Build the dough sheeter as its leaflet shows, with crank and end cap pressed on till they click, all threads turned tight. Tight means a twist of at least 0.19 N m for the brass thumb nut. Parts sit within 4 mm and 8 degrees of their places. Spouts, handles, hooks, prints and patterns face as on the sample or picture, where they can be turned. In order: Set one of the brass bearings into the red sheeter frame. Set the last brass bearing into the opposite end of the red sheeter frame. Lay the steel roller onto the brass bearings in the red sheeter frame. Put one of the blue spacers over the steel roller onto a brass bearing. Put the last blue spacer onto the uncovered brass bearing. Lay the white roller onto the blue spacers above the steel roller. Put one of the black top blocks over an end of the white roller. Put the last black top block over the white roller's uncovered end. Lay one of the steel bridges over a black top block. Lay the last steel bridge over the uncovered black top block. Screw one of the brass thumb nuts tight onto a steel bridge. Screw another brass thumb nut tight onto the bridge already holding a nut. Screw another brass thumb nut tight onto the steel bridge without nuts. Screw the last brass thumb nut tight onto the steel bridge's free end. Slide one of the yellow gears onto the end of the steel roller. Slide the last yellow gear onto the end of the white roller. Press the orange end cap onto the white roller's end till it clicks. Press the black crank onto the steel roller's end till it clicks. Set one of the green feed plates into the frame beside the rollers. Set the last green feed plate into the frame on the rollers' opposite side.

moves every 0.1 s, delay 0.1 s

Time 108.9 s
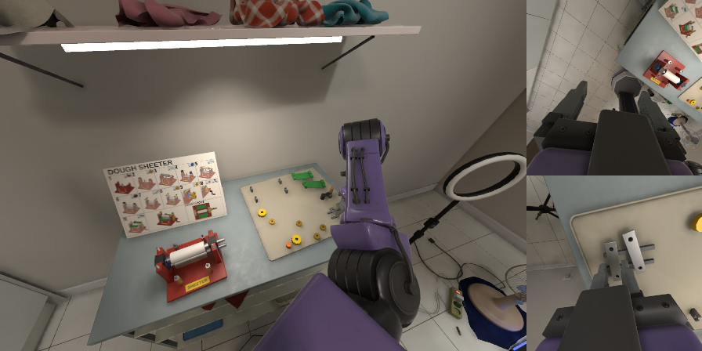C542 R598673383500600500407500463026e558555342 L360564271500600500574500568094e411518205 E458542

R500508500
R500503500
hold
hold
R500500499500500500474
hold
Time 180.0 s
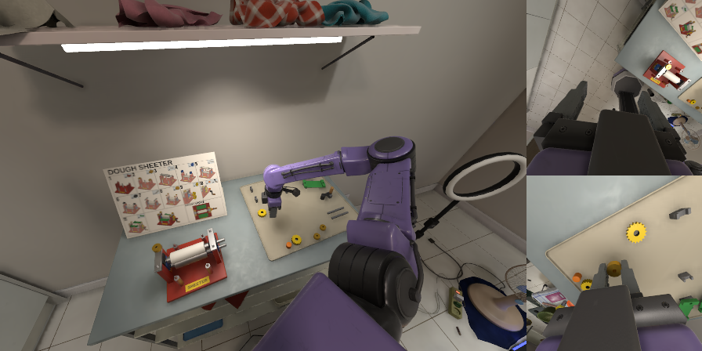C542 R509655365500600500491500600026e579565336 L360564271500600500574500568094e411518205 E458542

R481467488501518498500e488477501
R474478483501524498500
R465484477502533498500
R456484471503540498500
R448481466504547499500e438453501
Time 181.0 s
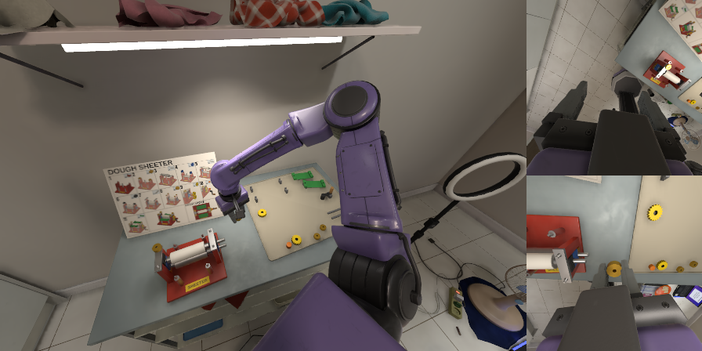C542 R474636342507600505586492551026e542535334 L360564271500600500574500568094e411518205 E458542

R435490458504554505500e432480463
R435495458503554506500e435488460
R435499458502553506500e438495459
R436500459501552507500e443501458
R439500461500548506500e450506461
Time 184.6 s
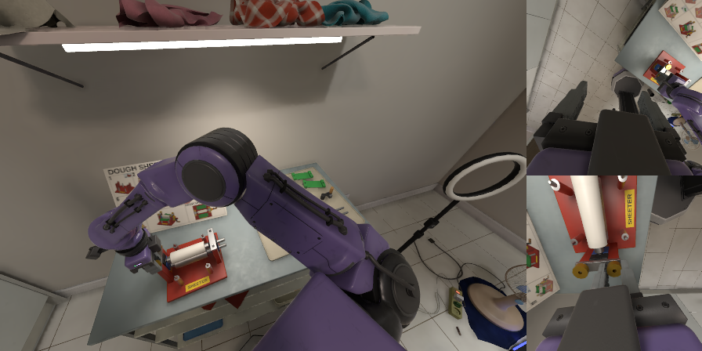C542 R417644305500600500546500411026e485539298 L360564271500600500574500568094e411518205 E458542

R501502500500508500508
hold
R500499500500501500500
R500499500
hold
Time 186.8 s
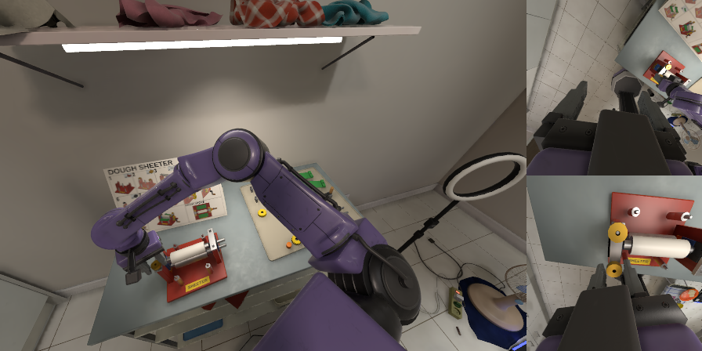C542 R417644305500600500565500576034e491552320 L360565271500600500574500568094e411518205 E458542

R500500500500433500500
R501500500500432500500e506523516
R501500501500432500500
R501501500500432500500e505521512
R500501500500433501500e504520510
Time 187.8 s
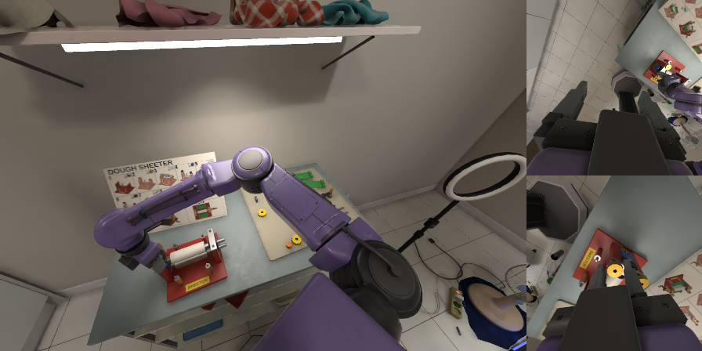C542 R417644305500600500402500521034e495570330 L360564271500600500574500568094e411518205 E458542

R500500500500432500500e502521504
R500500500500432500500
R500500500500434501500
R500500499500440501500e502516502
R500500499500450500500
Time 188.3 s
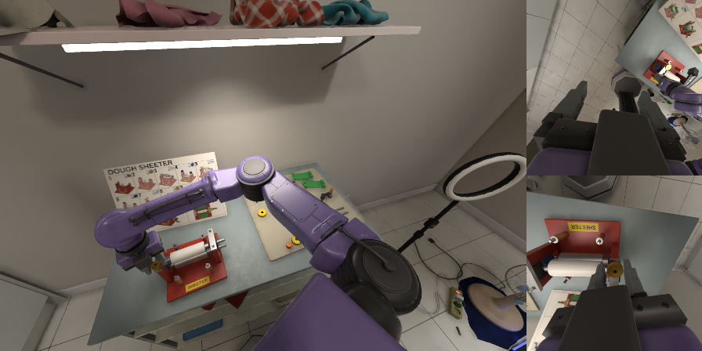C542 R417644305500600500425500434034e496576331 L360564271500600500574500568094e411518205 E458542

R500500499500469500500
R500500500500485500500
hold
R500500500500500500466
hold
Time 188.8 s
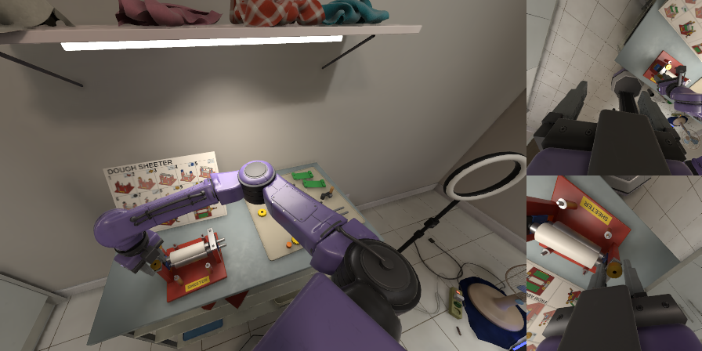C542 R417644305500600500463500407034e496579331 L360564271500600500574500568094e411518205 E458542

hold
hold
hold
hold
R500500500500515500500
R500500500500531500500e501495500
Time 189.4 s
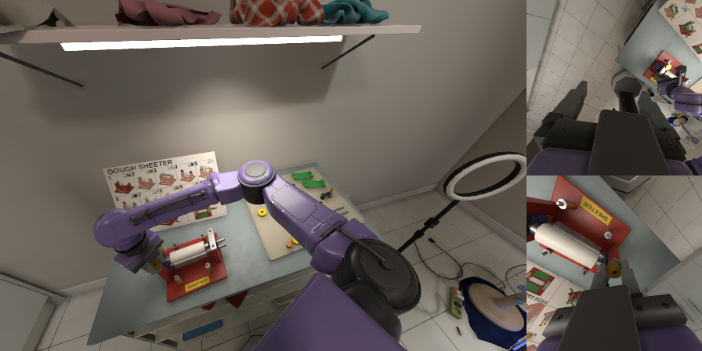C542 R417644305500600500459500409026e496579331 L360564271500600500574500568094e411518205 E458542

R500500500500549500500
R500500500500559500500
R500500500500566500500e499481498
R500500501500568500500
R501500501500568500500e498484497
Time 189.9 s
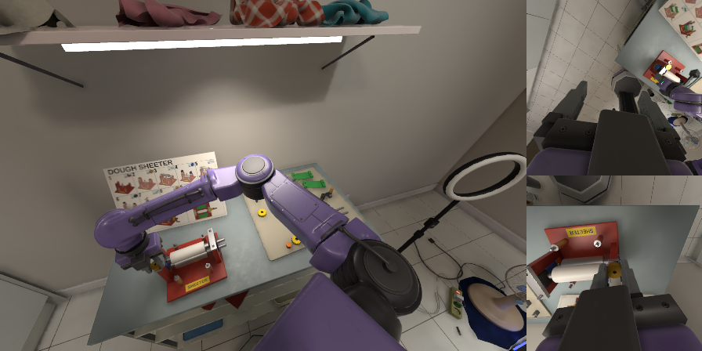C542 R417644305500600500407499463026e496574331 L360564271500600500574500568094e411518205 E458542

R501500501500568500500
R501500501500568500500e497483495
R501500501500568500500
R501500501499568500500e497481493
R502500500499568500500
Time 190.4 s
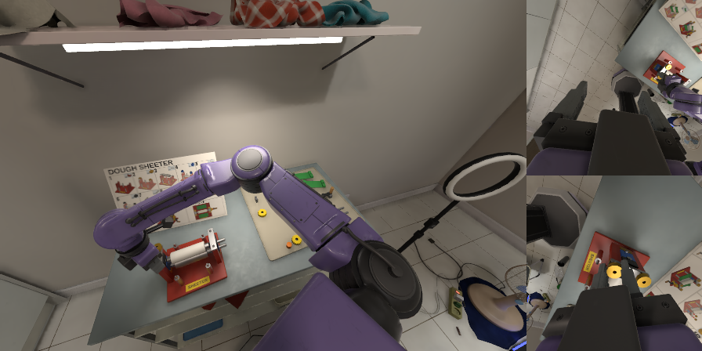C542 R417645305500600500420500561026e495567329 L360564271500600500574500568094e411518205 E458542

R502500500500568500500e497480491
R502500500500568499500
R502500500499568499500e496482489
R502500500499568499500
R502500500499568500500e495482486
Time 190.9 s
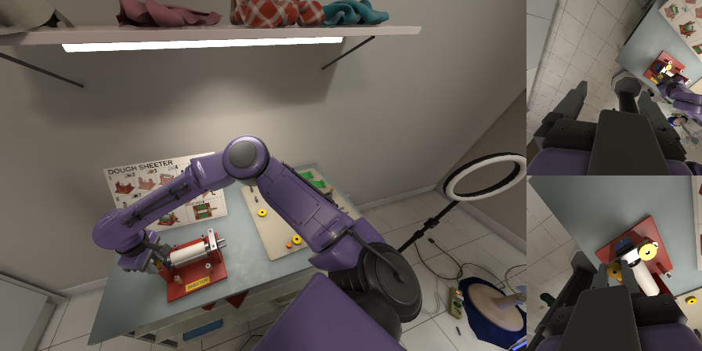C542 R417645305499600500512500599026e493557324 L360565271500600500574500568094e411518205 E458542

R502500499499567500500
R502500499499567500500e495482484
R502500499499568500500
R502500499499568500500e494483481
R501500499499568500500
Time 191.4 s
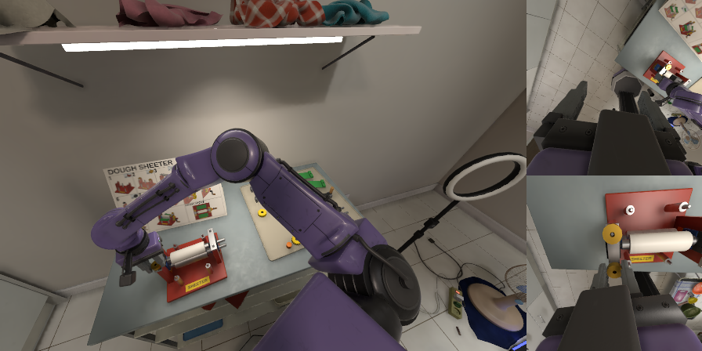C542 R417645305500600500591500541026e490549317 L360564271500600500574500568094e411518205 E458542

R501500499500568500500e494486479
R501500499500568500500
R501500499500568500500
R501500499500566500500
R500499499500559500500e494491478
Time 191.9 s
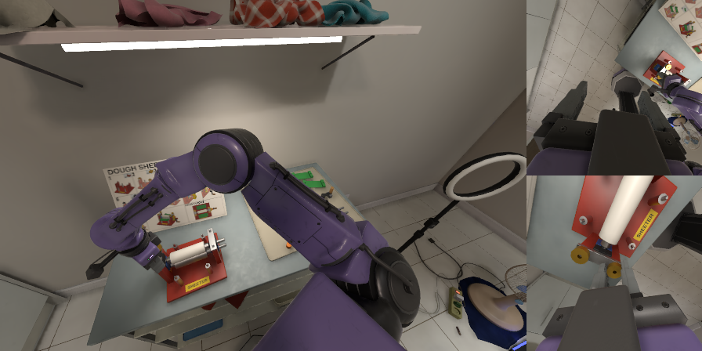C542 R417645305500600500582500442026e487543307 L360564271500600500574500568094e411518205 E458542

R500499499500549500510
R500499499500531500508
R500500500500515500500
hold
hold
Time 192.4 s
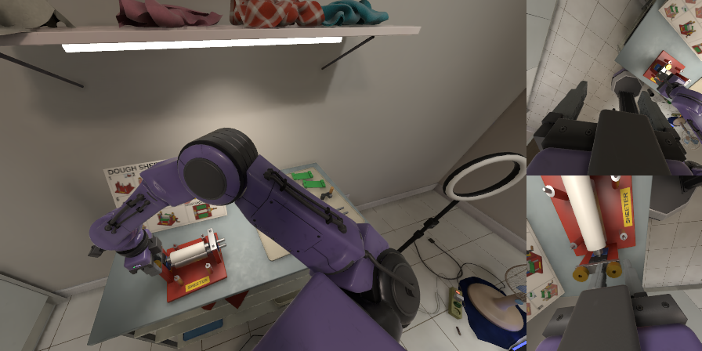C542 R417645305500600500538500408034e485540300 L360564271500600500574500568094e411518205 E458542

hold
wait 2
R501500500500485500500
R501500500500469500500
R501500500500451500500e506507520
R500500500500441500500
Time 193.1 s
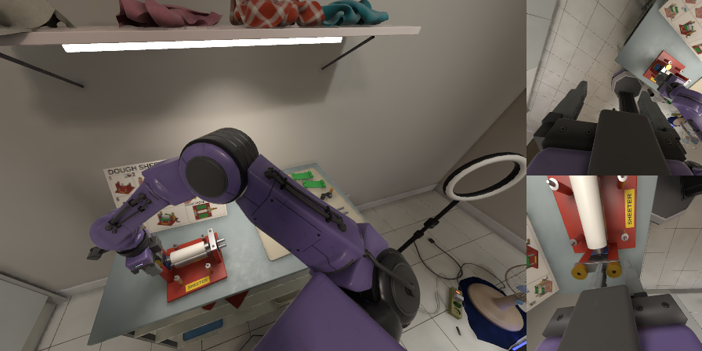C542 R417645305500600500558500418034e486541303 L360564271500600500574500568094e411518205 E458542

R500500500500434500500
R500500500500432500500e507513526
R501500500500432500500
R500500500500433500500
R500500501500433500500e507517522
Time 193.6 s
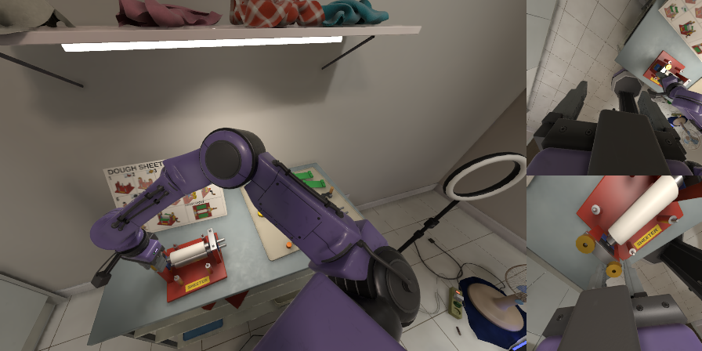C542 R417645305500600500600500504034e489546313 L360564271500600500574500568094e411518205 E458542

R500500500500432500500
R501500500500432500500e508520522
R501500500500432500500
R501500500500433500500e507521518
R500500500500433500500
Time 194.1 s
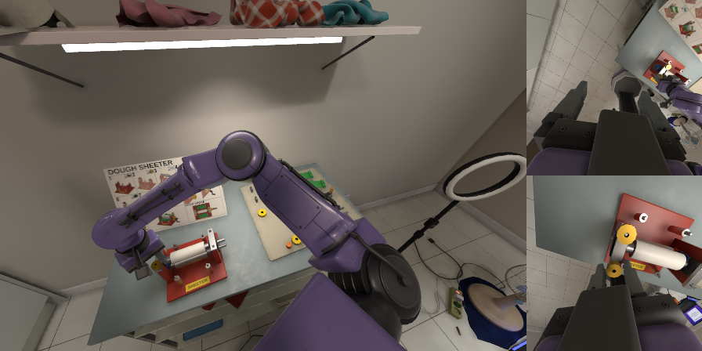C542 R417645305500600499548500588034e492555322 L360564271500600500574500568094e411518205 E458542

R500500500500432501500e505521514
R500500500500432501500
R500500500500432501500e505521512
R500500500501432500500
R500500500501432500500e504522509
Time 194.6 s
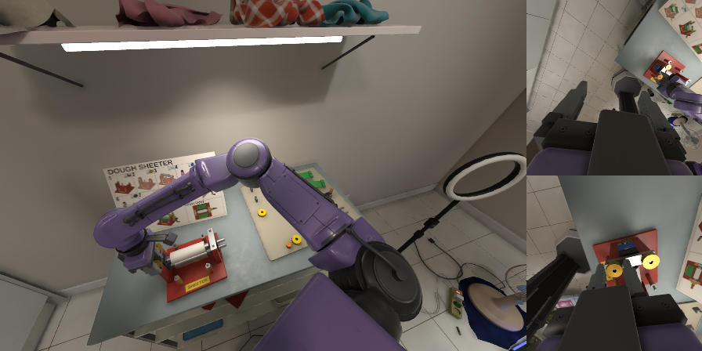C542 R417644305499600499458501591034e494561327 L360564271500600500574500568094e411518205 E458542

R500500500501432500500
R500501500500433500500e503523507
R500500500500433500500
R500500500500432500500
R500500500500432501500e502519504
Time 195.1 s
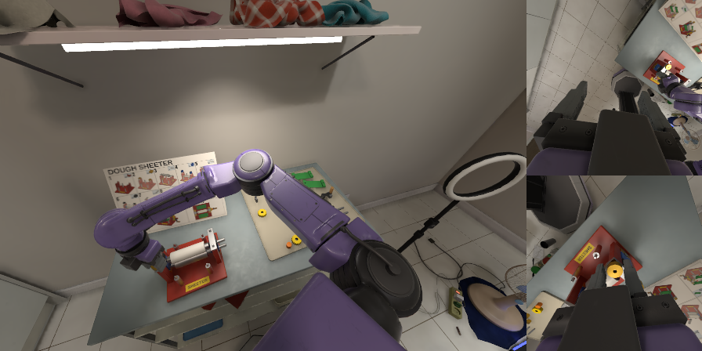C542 R417644305500600500400500501034e495572330 L360564271500600500574500568094e411518205 E458542

R500500500500432501500
R500501500500434501500e503522503
R500500500501440500500
R500500499500450500500
R500499500500469500500
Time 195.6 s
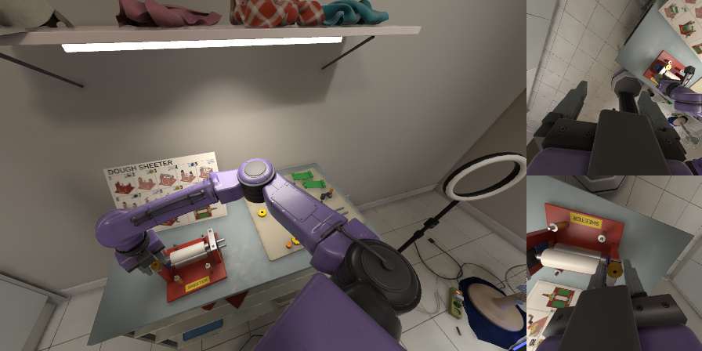C542 R417645305500600499438499422034e496579331 L360564271500600500574500568094e411518205 E458542

R500500499500485500500
R500500500
R500500500500500500466
hold
hold
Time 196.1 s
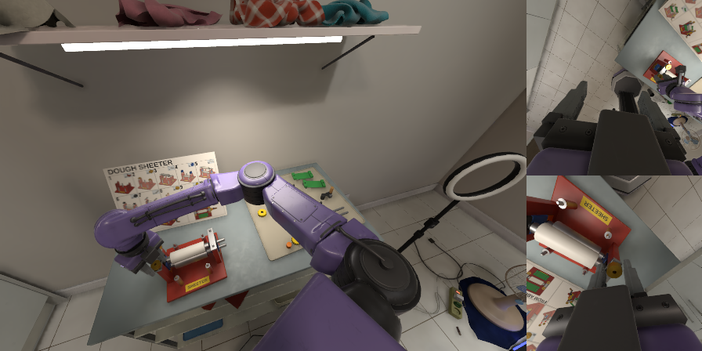C542 R417644305500600500462500407029e496580331 L360564271500600500574500568094e411518205 E458542

hold
hold
hold
R500500500500515500500e500499500
R500500500500531500500
R500500500500549500500e499488499
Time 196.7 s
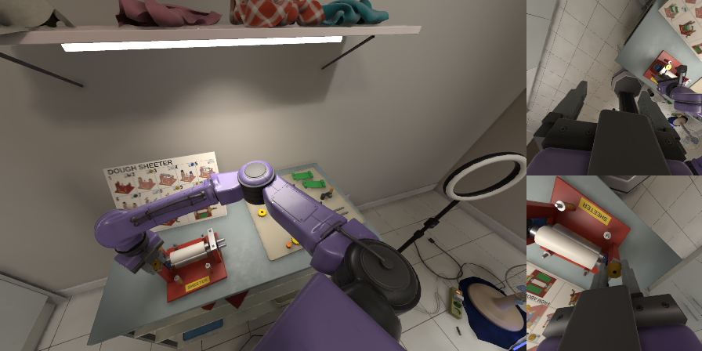C542 R417644305500600500454500411027e496580331 L360564271500600500574500568094e411518205 E458542

R500500500500559500500e499486499
R501500500500565500500
R501500500500568500500e499483498
R501500500500568500500
R501500500500568500500e498482496
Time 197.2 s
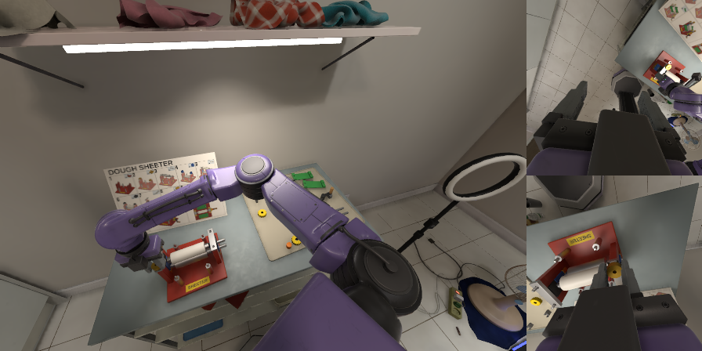C542 R417645305500600500402500483027e496574331 L360565271500600500574500568094e411518205 E458542

R501500500500568500500
R501500500500568500500e497481494
R501500500499568500500
R502500500499568500500e497482493
R502500500500568500500
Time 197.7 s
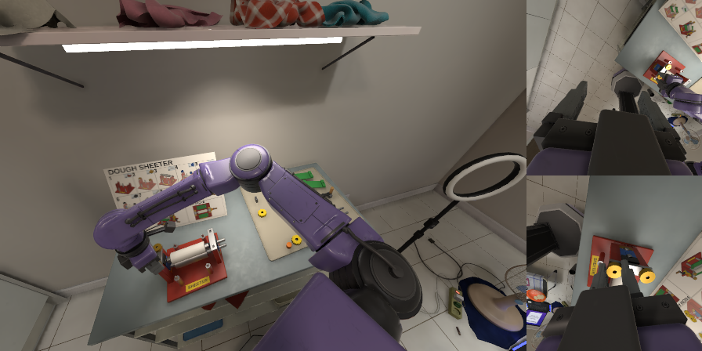C542 R417645305499600500443500582027e494563327 L360565271500600500574500568094e411518205 E458542

R502500500500568500500e496481490
R502500500500568500500
R502500500499568500500e495480487
R502500500499568500500e495481486
R502500499499568500500
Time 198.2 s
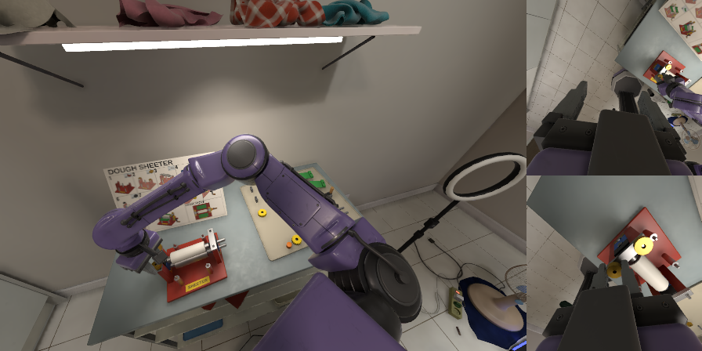C542 R417645305499600500532500595027e492556323 L360564271500600500574500568094e411518205 E458542

R502500499499568500500e494482484
R502500499499568500500
R501500499499568500500e494483481
R501500499499568500500
R501500499499567500500e494486479
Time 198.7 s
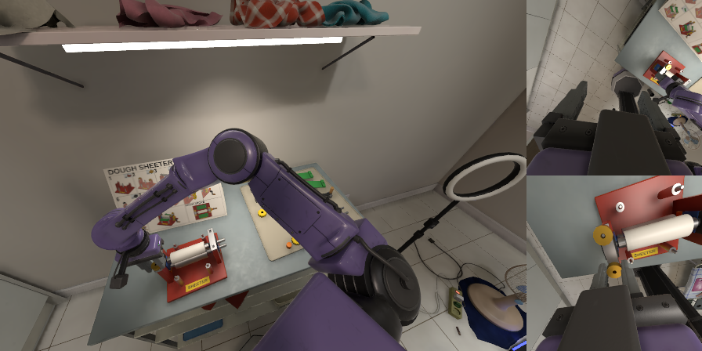C542 R417645305500600500599500511027e489547313 L360564271500600500574500568094e411518205 E458542

R501499499500567500500
R501499499500568500500e493488477
R501499499500567500500
R501499499500560500500
R500499500500549500510
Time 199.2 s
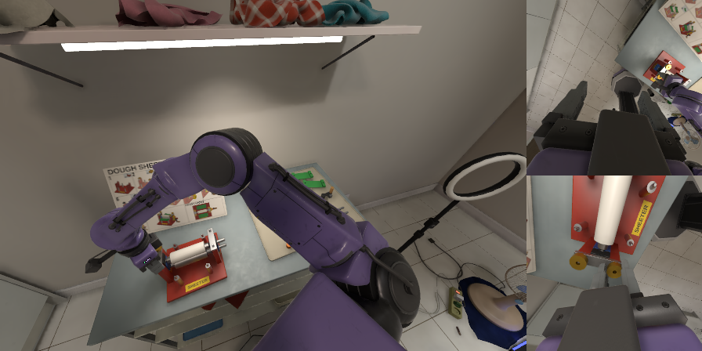C542 R417645305499600500562500422027e486541303 L360564271500600500574500568094e411518205 E458542

R500499500500531500507
hold
hold
hold
hold
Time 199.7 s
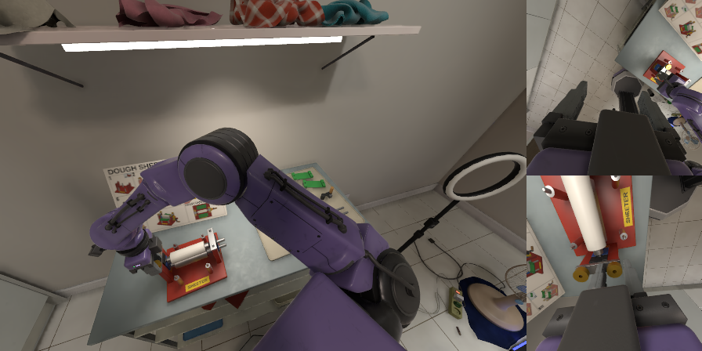C542 R417645305499600500538500408034e485540300 L360564271500600500574500568094e411518205 E458542

R500500499500500500500
hold
hold
hold
R501500500500485500500
R501500500500469500500e504504515
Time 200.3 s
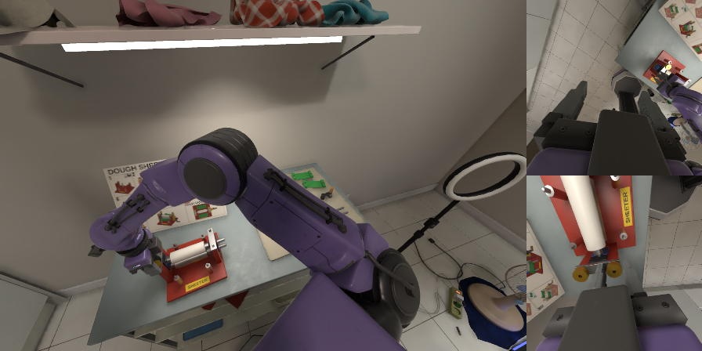C542 R417645305500600500538500408034e485540299 L360564271500600500574500568094e411518205 E458542

R501500500500450500500
R501500501500440500500
R500500501500434500500e507512526
R500500500500433500500
R500500500500433500500e508516526
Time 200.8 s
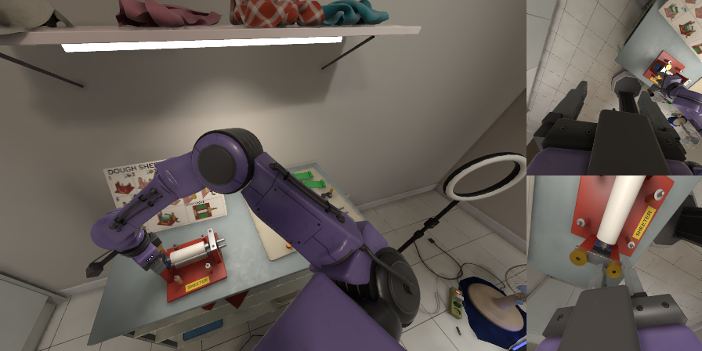C542 R417645305500600500589500454034e487543307 L360564271500600500574500568094e411518205 E458542

R500500500500433500500
R500500500500432500500e507518522
R500500500500432500500
R501500500500432500500e507519520
R501500500500433501500
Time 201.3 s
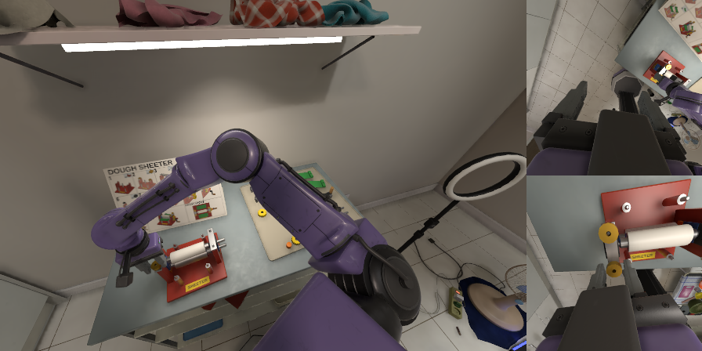C542 R417645305500600499579500561034e491552319 L360564271500600500574500568094e411518205 E458542

R500500500500433501500e507521518
R500501500501433500500
R500501500501432500500e504522513
R500500500501432500500
R500500500500432500500e505522512
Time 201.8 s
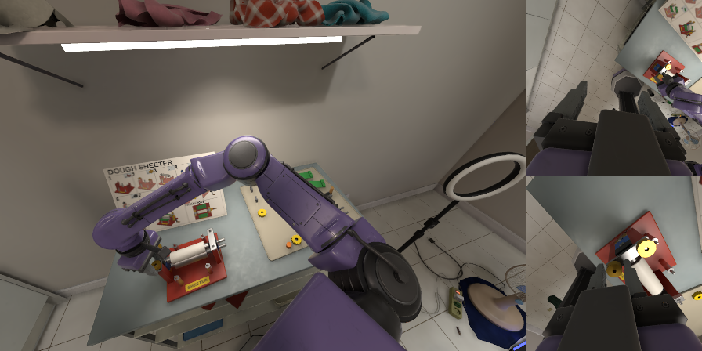C542 R417645305500600500488500599034e493560326 L360564271500600500574500568094e411518205 E458542

R500500500500432500500
R500500500500432500500e504522509
R500500500500432500500
R500500500500433500500e505520507
R500500500500433500500
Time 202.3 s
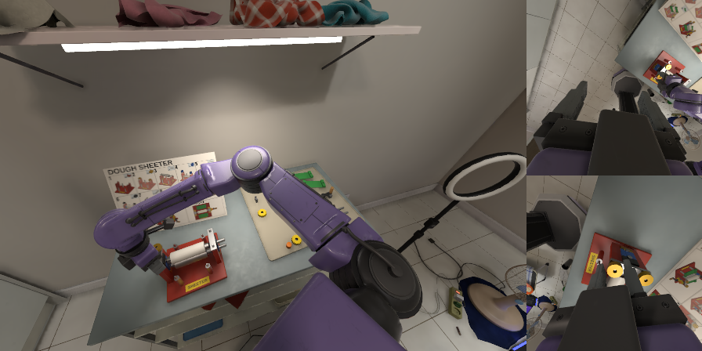C542 R417645305500600500413500549034e494568329 L360564271500600500574500568094e411518205 E458542

R500500500500432501500e503519505
R500500500500432501500
R500500500500432501500e503520504
R500500500501434500500
R500500499501440500500e502517501
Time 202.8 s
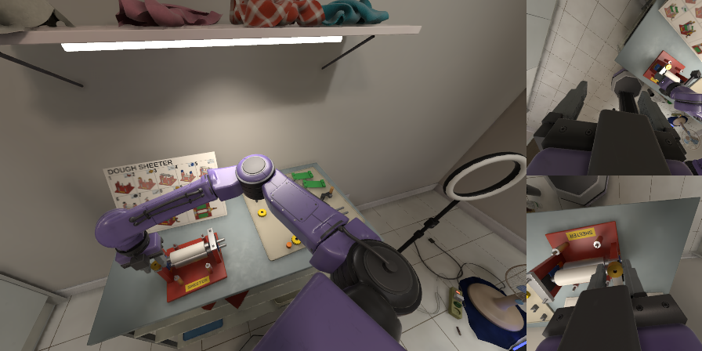C542 R417644305500600499413499451034e496575331 L360564271500600500574500568094e411518205 E458542

R500500499500450500500
R500500499500468500500
hold
hold
R500500500500500500467
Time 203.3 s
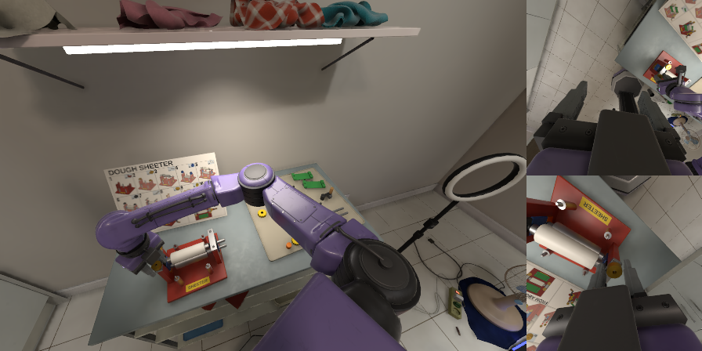C542 R417646305500600500462500407034e496581331 L360565271500600500574500568094e411518205 E458542

hold
hold
hold
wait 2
R500500500500515500500e502500501
R500500500500531500500
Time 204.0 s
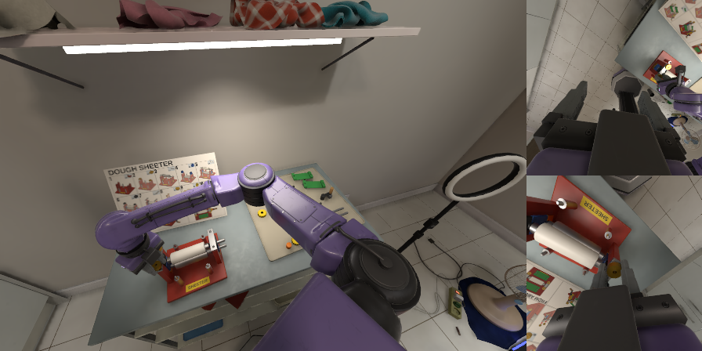C542 R417646305500600500462500408026e496581331 L360565271500600500574500568094e411518205 E458542

R500500500500550500500
R500500500500560500500e499485499
R500500500500566500500
R501500500500567500500e499483498
R501500500500568500500
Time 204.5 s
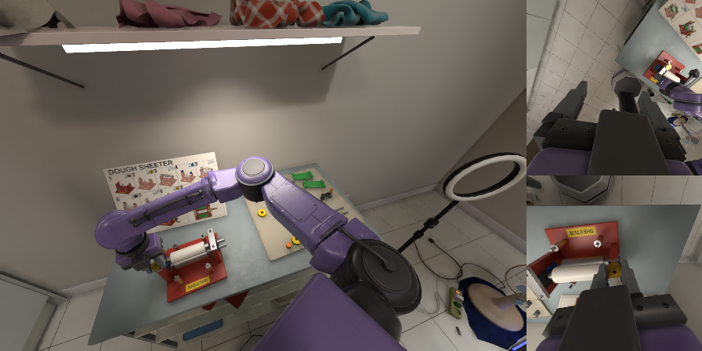C542 R417645305500600500407500463026e496576331 L360565271500600500574500568094e411518205 E458542

R501500501500568500500e500481497
R501500501500568500500
R501500501500568500500e498483495
R501500500500568500500
R502500500500568500500e498483494
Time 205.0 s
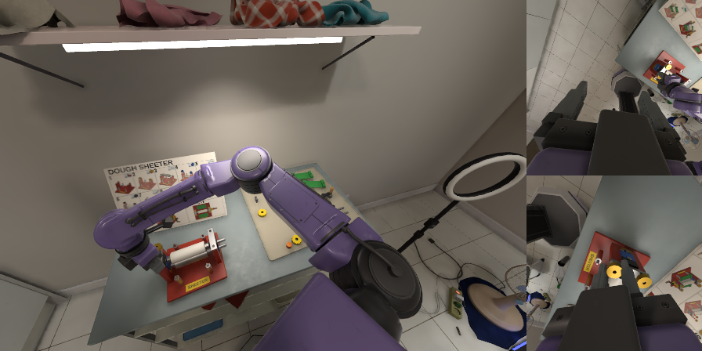C542 R417645305500600500421500561026e494567329 L360564271500600500574500568094e411518205 E458542

R502500500500568500500
R502500500500568500500
R502500500500568500500e496480489
R502500500500568500500
R502500500500568500500
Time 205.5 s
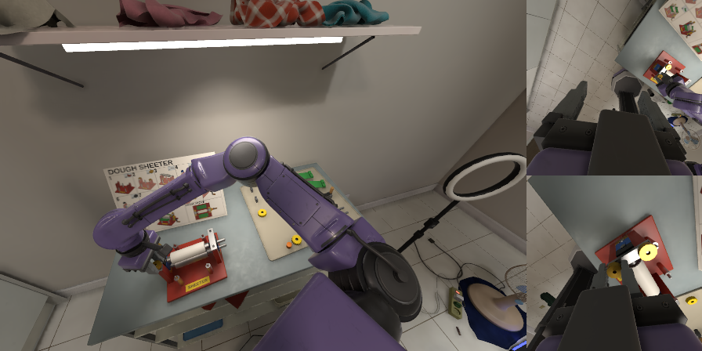C542 R417645305499600500522500598026e492557324 L360564271500600500574500568094e411518205 E458542

R502500499500567500500e495480485
R502500499499567500500
R502500499499568500500
R502500499499568500500e494482480
R501499499499568500500
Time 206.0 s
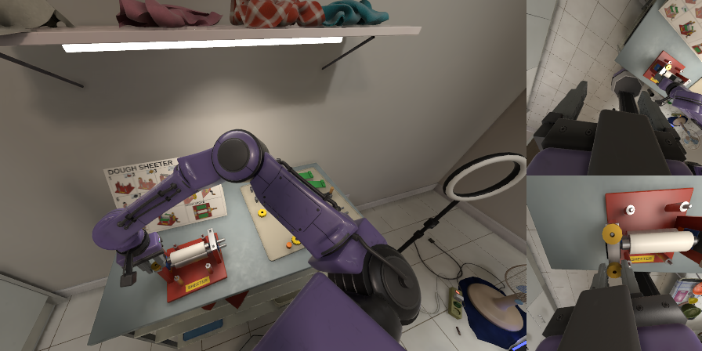C542 R417645305499600500595501531026e490548316 L360565271500600500574500568094e411518205 E458542

R501499499499568500500e494485479
R501499499500568500500
R501499499500568500500e493487477
R501499499500566500500
R501499499500559500500
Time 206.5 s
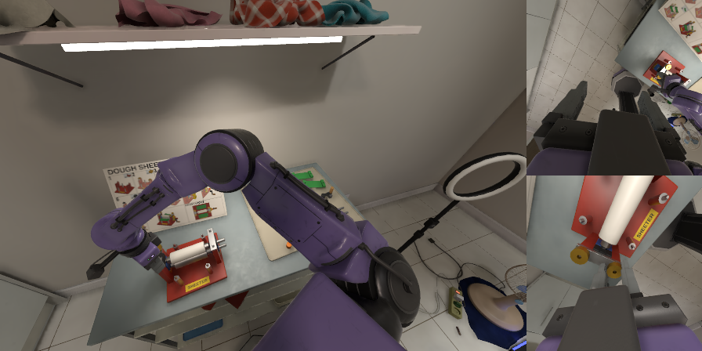C542 R417645305499600500582500442026e487543308 L360564271500600500574500568094e411518205 E458542

R500499499500549500510
R500499500500531500507
R500499500500515499500
hold
hold
